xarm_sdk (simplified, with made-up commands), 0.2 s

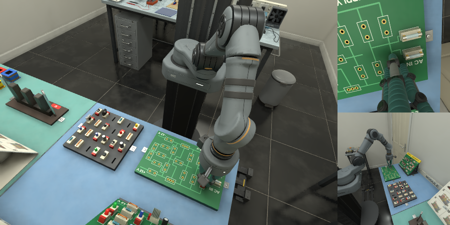R 524 257 838, 0 0 -100, -50 86 0, 19. Base. Camera 843 193 1466, -65 -20 -73, -39 92 9
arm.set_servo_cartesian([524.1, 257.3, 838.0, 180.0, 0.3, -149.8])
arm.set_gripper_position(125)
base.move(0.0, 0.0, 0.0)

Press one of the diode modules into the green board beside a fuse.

arm.set_servo_cartesian([524.1, 257.3, 824.0, 179.9, -0.1, -149.6])
arm.set_gripper_position(0)
base.move(0.0, -0.1, 0.0)
